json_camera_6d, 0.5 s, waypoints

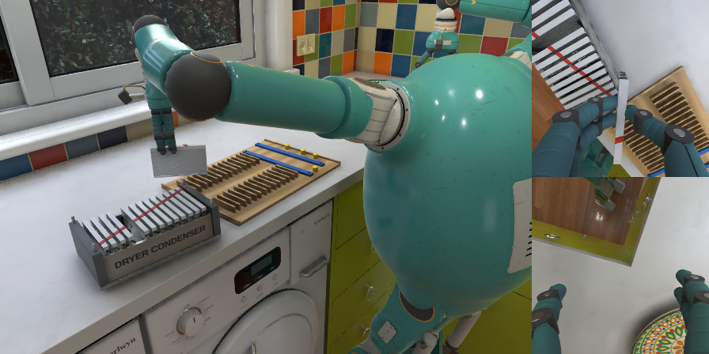R 527 -299 1289, 2 89 45, -90 -18 40, 126, tips 0 -75 146, 12 74 147, -12 74 147. L -215 -68 918, 3 90 44, -16 -43 89, 5, tips 0 12 145, 12 -9 147, -12 -10 146. Base. Camera 525, -3 -89 -45
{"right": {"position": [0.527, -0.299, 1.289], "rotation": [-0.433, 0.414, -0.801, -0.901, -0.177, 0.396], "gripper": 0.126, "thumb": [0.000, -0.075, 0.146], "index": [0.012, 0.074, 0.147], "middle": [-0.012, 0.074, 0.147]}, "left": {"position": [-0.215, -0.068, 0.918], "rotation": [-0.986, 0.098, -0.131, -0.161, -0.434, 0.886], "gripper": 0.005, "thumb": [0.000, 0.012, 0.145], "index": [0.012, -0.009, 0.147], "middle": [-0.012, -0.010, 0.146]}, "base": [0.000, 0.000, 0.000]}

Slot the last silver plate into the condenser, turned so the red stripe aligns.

{"right": {"position": [0.527, -0.300, 1.289], "rotation": [-0.431, 0.414, -0.802, -0.902, -0.176, 0.395], "gripper": 0.126, "thumb": [0.000, -0.075, 0.146], "index": [0.012, 0.074, 0.147], "middle": [-0.012, 0.074, 0.147]}, "left": {"position": [-0.264, -0.031, 0.848], "rotation": [-0.879, -0.188, 0.437, 0.475, -0.397, 0.785], "gripper": 0.000, "thumb": [0.000, 0.000, 0.140], "index": [0.012, 0.001, 0.142], "middle": [-0.012, -0.001, 0.143]}, "base": [0.000, 0.000, 0.000]}
